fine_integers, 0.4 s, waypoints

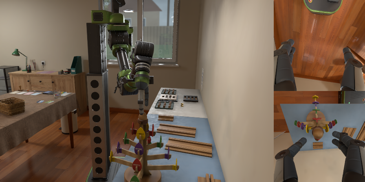R 256 -795 1133, 2 9 -100, 10 99 9, 69, tips 0 -44 145, 12 42 146, -12 42 146. L 17 421 887, 0 0 -100, -100 0 0, 126, tips 0 75 145, 12 -74 147, -12 -74 147. Base. Camera 273 -1616 1404, -5 97 -24, 100 5 0
25588,-79489,113317,1523,31157,1352,6891,0,-4379,14510,1152,4229,14645,-1151,4215,14620,1671,42124,88725,22207,-22205,-25,12610,0,7519,14543,1151,-7409,14653,-1151,-7409,14653,0,0,0

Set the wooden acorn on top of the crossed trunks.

24569,-76199,116835,1517,31161,1374,7019,0,-4437,14509,1152,4303,14643,-1151,4290,14619,1668,42133,88714,22210,-22208,-18,12610,0,7519,14542,1152,-7410,14652,-1152,-7410,14652,-3,4,1
